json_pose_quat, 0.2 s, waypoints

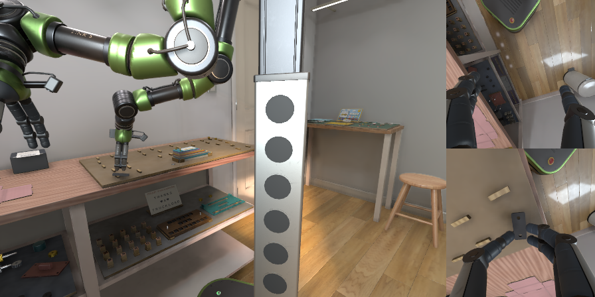R 468 14 56, 10 17 -98, -65 76 6, 19, tips 0 -18 145, 12 17 146, -12 18 147. L 321 392 213, 0 0 -100, -58 82 0, 126, tips 0 75 145, 12 -74 147, -12 -74 147. Base. Camera -172 647 295, 33 -92 -22, -94 -34 -3
{"right": {"position": [0.468, 0.014, 0.056], "rotation": [0.076, -0.344, 0.934, 0.062], "gripper": 0.019, "thumb": [0.000, -0.018, 0.145], "index": [0.012, 0.017, 0.146], "middle": [-0.012, 0.018, 0.147]}, "left": {"position": [0.321, 0.392, 0.213], "rotation": [0.000, -0.304, 0.953, 0.001], "gripper": 0.126, "thumb": [0.000, 0.075, 0.145], "index": [0.012, -0.074, 0.147], "middle": [-0.012, -0.074, 0.147]}, "base": [0.000, 0.000, 0.000]}

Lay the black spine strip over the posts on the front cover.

{"right": {"position": [0.468, 0.014, 0.041], "rotation": [0.076, -0.344, 0.934, 0.063], "thumb": [0.000, -0.018, 0.146], "index": [0.012, 0.017, 0.147], "middle": [-0.012, 0.018, 0.146]}}
